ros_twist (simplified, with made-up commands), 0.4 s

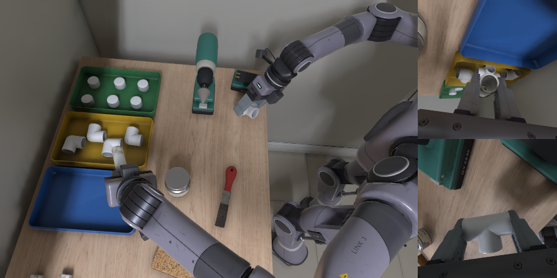R 429 210 52, 18 42 -89, -12 -89 -45, 64. L 457 603 112, 65 -7 -76, 39 88 26, 25. Camera 174 639 757, 31 -35 -88, -66 -75 6

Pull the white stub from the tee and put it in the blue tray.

right_twist: {linear: {x: 0.000, y: -0.002, z: -0.012}, angular: {x: -0.12, y: -0.28, z: 0.64}}
right_gripper: {position: 0.054}
left_twist: {linear: {x: 0.046, y: 0.144, z: -0.064}, angular: {x: -0.45, y: -0.16, z: 0.51}}
left_gripper: {position: 0.000}
